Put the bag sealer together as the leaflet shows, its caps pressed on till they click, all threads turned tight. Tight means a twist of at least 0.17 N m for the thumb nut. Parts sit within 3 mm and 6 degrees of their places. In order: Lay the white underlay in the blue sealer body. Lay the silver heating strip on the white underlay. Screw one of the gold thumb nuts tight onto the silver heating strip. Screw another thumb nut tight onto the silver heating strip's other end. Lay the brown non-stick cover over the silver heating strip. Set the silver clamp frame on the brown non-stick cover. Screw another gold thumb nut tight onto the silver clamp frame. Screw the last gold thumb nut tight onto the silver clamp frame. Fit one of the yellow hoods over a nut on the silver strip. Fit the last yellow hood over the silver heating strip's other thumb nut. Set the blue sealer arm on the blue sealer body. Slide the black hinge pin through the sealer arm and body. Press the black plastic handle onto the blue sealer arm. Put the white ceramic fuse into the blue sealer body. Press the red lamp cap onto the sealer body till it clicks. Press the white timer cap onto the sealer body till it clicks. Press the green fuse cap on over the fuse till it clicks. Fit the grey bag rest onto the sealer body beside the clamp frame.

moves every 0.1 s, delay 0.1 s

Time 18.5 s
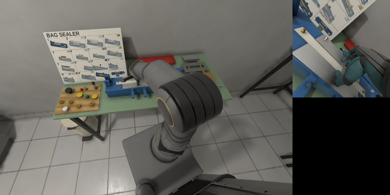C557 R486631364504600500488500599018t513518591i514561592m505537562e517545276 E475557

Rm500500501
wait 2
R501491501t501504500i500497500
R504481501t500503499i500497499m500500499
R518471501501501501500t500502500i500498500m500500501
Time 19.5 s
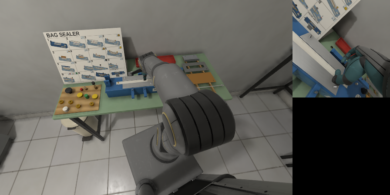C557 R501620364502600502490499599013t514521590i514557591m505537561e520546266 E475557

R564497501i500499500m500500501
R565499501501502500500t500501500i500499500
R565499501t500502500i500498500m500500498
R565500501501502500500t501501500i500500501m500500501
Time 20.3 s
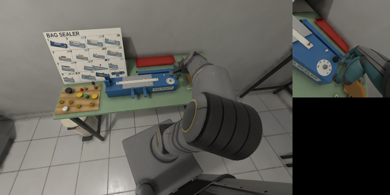C557 R546621365500600504493496600010t515523590i514556592m505537563e528546268 E475557

R561521501501502500500
R560524501
R559526501501502499500e495504557
R560526501501502499500
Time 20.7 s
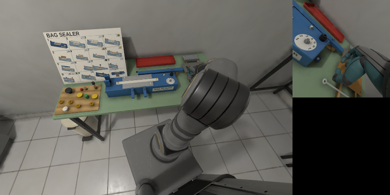C557 R569629365500600505495495600011t515523590i514556591m505537563e528545283 E475557

R559527501502502500500
R558526501502502500500
R554525500
R543521500501502500500
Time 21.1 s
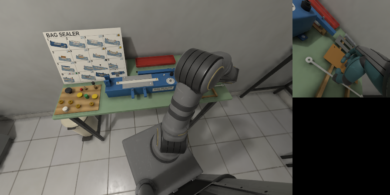C557 R587637365500600506497494600011t515523590i514556591m505537563e532552304 E475557

R530517500
R515510500
hold
hold
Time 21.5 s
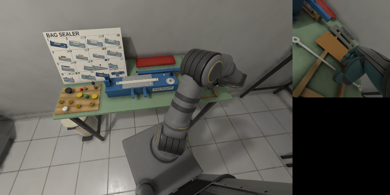C557 R595642365499600507498493600011t515523590i514556591m505537563e537556311 E475557

hold
R500499501
R500501501t500503500i500497500
R500509501t500505500i500495500
R499517501
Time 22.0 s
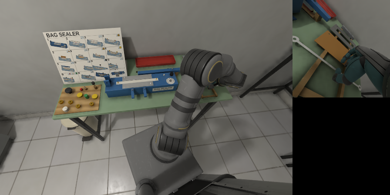C557 R595643365499600507499493600007t515525590i515554591m505537563e537557311 E475557

R499517500500500499500i501495500
R500510500i501495500
R500503500t500501500i501495500
Rt500501500i500495500
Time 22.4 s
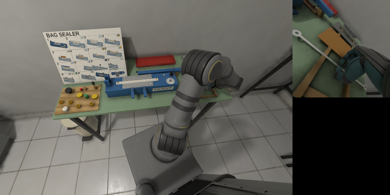C557 R595647365500600507499493600001t515528590i516548592m505537563e538558312 E475557

Rt500503500i500495500
Rt500503500i500495500
Rt500504500
Rt500500499i500499499
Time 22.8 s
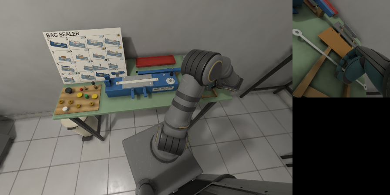C557 R595647365500600507499493600000t515530591i516544592m505537563e538558312 E475557

Rt501502498i501497497m500500498
Rt501503498m500500497
Ri501496498
Rt500503499m500500497
Rm500500497
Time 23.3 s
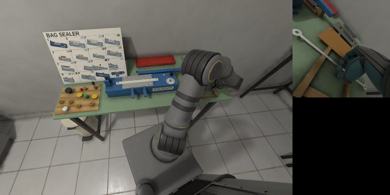C557 R595647365500600507499493600000t515531590i516543591m505537560e538558312 E475557

R500499501
R500498501m500500498
R499496501
R499489500
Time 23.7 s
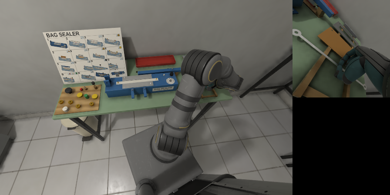C557 R595647365500600507498493600000t515531590i516543591m505537557e538558312 E475557

R496479500
R487465500
R475456501499500500500
R462454501
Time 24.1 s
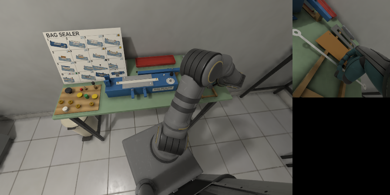C557 R592639365501600507499493600000t515531590i516543591m505537556e533553305 E475557

R454458501
R446468500499499501500
R440477500498499501500
R437485500
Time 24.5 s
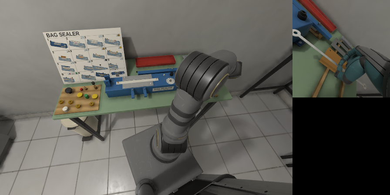C557 R576625365500600506498494600000t515531590i516543591m505537556e528546285 E475557

R435488501
R435490501499499500500
R435492501
R435494501498500500500t501504499
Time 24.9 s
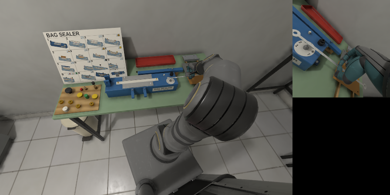C557 R554621365500600505497495600000t515531590i517543591m505537556e529546269 E475557

R435495501
R435497500
R435498500499499501500
R435499500
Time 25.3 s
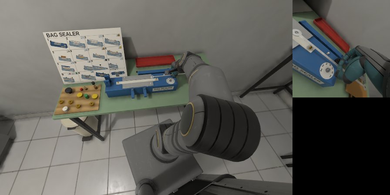C557 R531620365501600503498497600000t515532590i516543591m505537556e524546264 E475557

R434499501498499501500
R435502501
R435505501
R438511501499500501500
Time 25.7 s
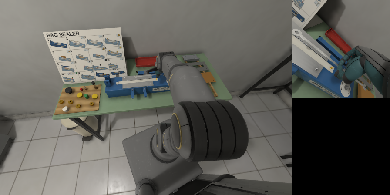C557 R509620365501600501497499600000t515532590i516543591m505537556e520546265 E475557

R442517500
R454518500
R467515500
R483509501
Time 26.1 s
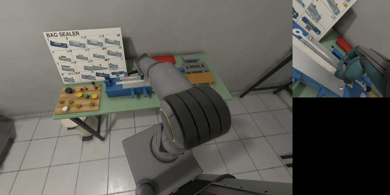C557 R490625364501600501497499600000t515532590i516543591m505537556e517545272 E475557

R493504501
hold
hold
R501505500499499500500
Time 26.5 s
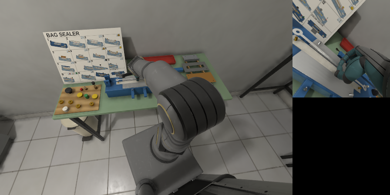C557 R487626364500600501497499600000t515532590i516543591m505537556e517545273 E475557

R501510500499499499500
R501511500
R501509501
R501507501
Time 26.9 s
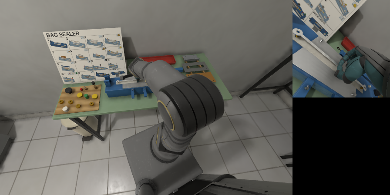C557 R487630364501600500496500600000t515532590i516543591m505537556e517545275 E475557

R501506501
R500504500
hold
hold
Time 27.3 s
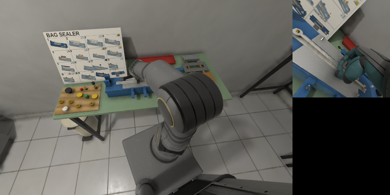C557 R487631364501600500496500600000t515532590i516543591m505537556e517545276 E475557

R500500501
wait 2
Rt501502499i500498499
Rt500501500i500499500
Rt500499500i500501500
Rt500498500
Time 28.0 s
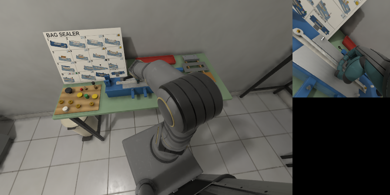C557 R487631364501600500496500600000t515532590i516543592m505537556e517545276 E475557

Rt500497500i500503500
Rt500497500i500503500
Rt500494500i499508500m500500501
Rt500494501i499509500m500500503
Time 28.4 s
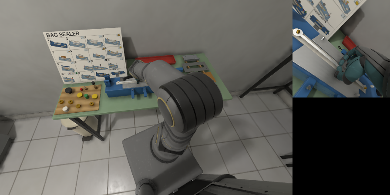C557 R487631364501600500496500600001t515528590i516547591m505537557e517545276 E475557

Rt500496500m500500504
Rt500499500i499504500m500500504
R500499501m500500503
R501494501
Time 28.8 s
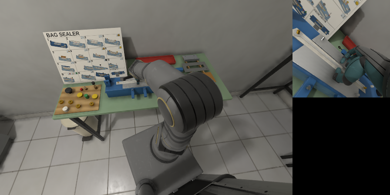C557 R487631364501600500496500600008t515525590i515554591m505536561e517545276 E475557

R501488501
R500481500
R500479500
R500483500
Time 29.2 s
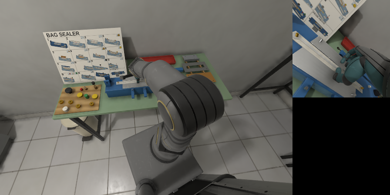C557 R487627364501600500496500600008t515525590i515554591m505536562e517545273 E475557

hold
hold
R500500501
hold
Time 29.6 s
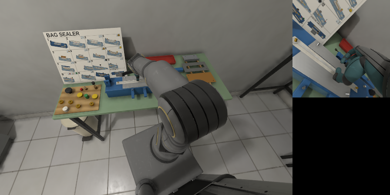C557 R487624364501600500496500600008t515525590i515555591m505536562e517545272 E475557

hold
Rt500497504i499503505
Rt500488511i498514512
Rt501476514i498526513
Rt500472510i499527507
Rt499477503i500520500
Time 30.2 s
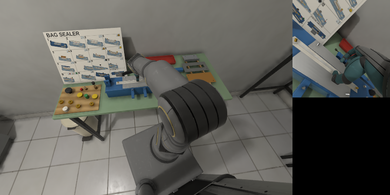C557 R487624364501600500496500600034t515509603i512575605m505537562e517545272 E475557

Rt498487499
Rt498494498
hold
hold
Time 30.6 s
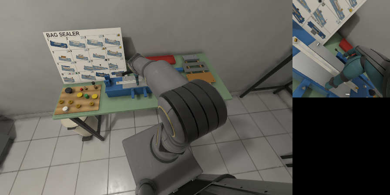C557 R487624364501600500496500600059t513491604i512589604m505537562e517545272 E475557

hold
Rt500499500
hold
hold
hold
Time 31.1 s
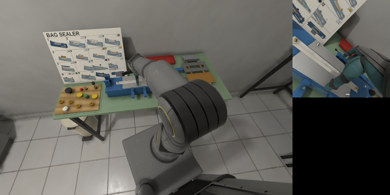C557 R487624364501600500496500600061t513489603i512589604m505537562e517545272 E475557

hold
R492497497t500504501i500491501
R482492492500499500500t500509501i500485501
R467486485500498500500t500512501i500484501
R456481479500497500500t499513500i500487500
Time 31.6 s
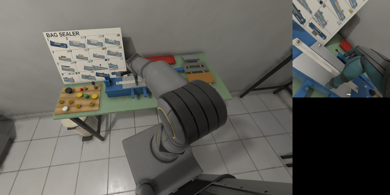C557 R483622362501600500495500600049t513495604i512577605m505537562e517545270 E475557

R448479475500496500500t499512500i500494500
R445478474500496500500t500502500i500497500
R444480474500496500500t501505500i501493500m500500499
R443483473499496501500t500504500i500498500m500500501
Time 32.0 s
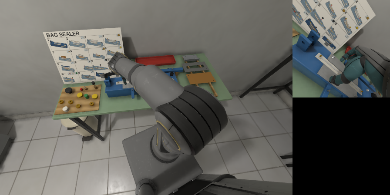C557 R463614353502600500491500600033t513506605i513567605m505537562e516546269 E475557

R442489473499496501500t500504500
R442496472499496501500t499500500i500501500m500500501
R443506473500496500500t500502500i500501500
R446517474500496501500
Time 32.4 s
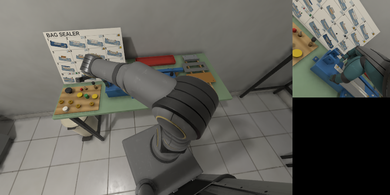C557 R446612344501600500487500599029t512509605i513566605m505536563e515545280 E475557

R451531477500496501500
R457542480500496501500e476519558
R463549483500496501500
R468550485500496501500
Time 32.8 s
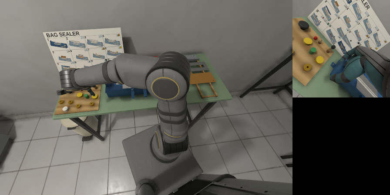C557 R429623336501600500482500598028t513511604i513567605m505536563e508551301 E475557

R475541488
R482530491500498501500
R491516496500499501500
hold
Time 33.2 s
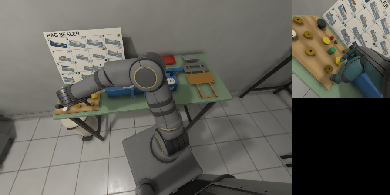C557 R420637331501600500479500598028t513511604i513567605m505536563e499557307 E475557

hold
hold
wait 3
R500498500
hold
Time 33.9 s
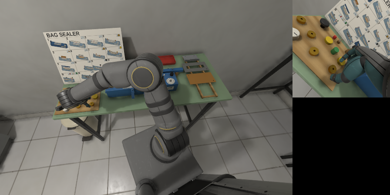C557 R420637331500600500479500598028t513511604i513567605m505536563e499557307 E475557

hold
hold
R502505503
R502510504
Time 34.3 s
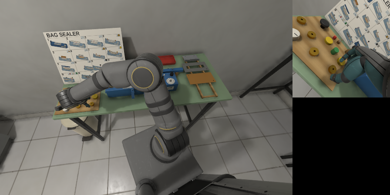C557 R420637331500600500479500598028t513511604i513567605m505536563e499557307 E475557

R502514504
R501514502
R501514501
R501513501
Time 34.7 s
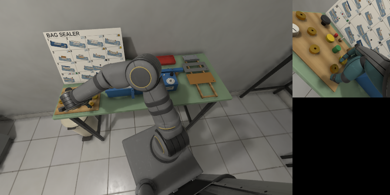C557 R420643332500600500479500598028t513511604i513567605m505536563e498559308 E475557

R501509500
hold
hold
hold
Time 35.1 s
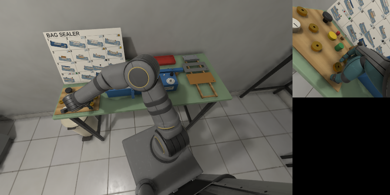C557 R420645332500600500479500598028t513511604i513567605m505536563e497559309 E475557

Rt500503500i500498500
Rt500505500i500495500
Rt500505500
Rt500505500i500496500
Rt500504500i500496500
Rt500504500i500496500
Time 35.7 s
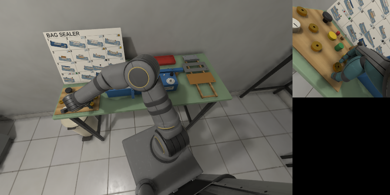C557 R420645332500600500479500598020t513517605i513562605m505536563e497559309 E475557

Rt500504500i500496500
Rt500504500i500496500
Rt500504500i500496500
Rt500505500i500496500
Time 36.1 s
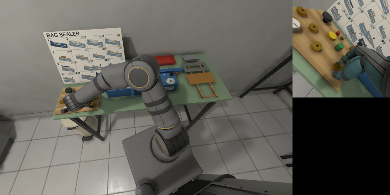C557 R420645332500600500479500598013t513521605i513557605m505536563e497559309 E475557

Rt499500500i500501500
Rt500504499i500496499m500500499
R500500501t501508498i501492498m500500497
Rt501511497i501489497
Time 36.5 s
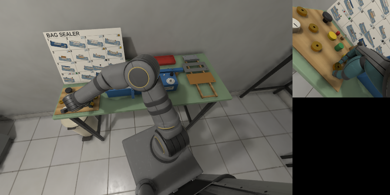C557 R420645332500600500479500598011t513523605i513556605m505537562e497559309 E475557

Rm500500497
Rt501511497m500500497
Rt500507499i501493499
Rt500504499i501496499m500500497
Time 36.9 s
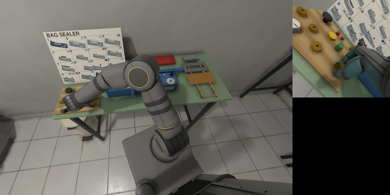C557 R420645332500600500479500598010t513524604i513555605m506537558e497560309 E475557

hold
hold
R501491501500499500500
R503481502500498500500
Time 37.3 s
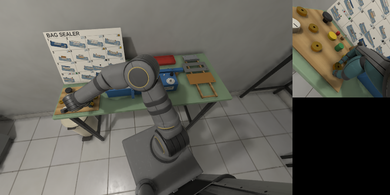C557 R420645332500600500479500598010t513523604i513556605m506537556e497559309 E475557

R510467507500495500500e523485491
R518458513500492500500e533480485
R525451518500490500500
R528449521500489500500t500505499
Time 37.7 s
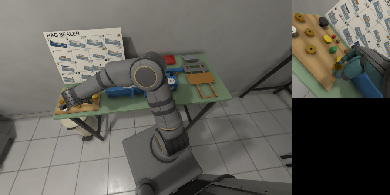C557 R424634335500600500472500596010t513523604i513556605m506537556e507553304 E475557

R530450522499489500500t500506499i501494499
R532453523499489500500t500507498i501493498m500501499
R536463526499489499500t500508498i501492498m500501498
R540474529500489499500t500510498i501490498e494492437
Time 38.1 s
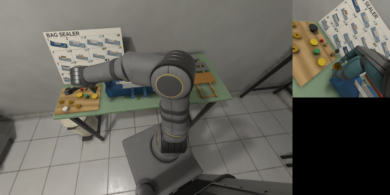C557 R436615343500600499458501591010t513523604i513555605m506537555e517546287 E475557

R544488534501489500500t500510497m500500498
R546498535501489501500i501490497
R543513532500489501500t501510497
R537528527500490500500
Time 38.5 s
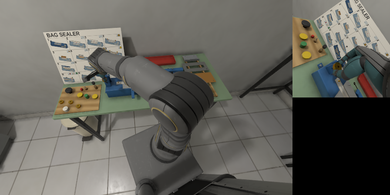C557 R451613355500600500447500585010t513524604i513555605m506537553e515545276 E475557

R525532518500491499500
R516527511500494499500
R508516505
Rt500507499i501493499
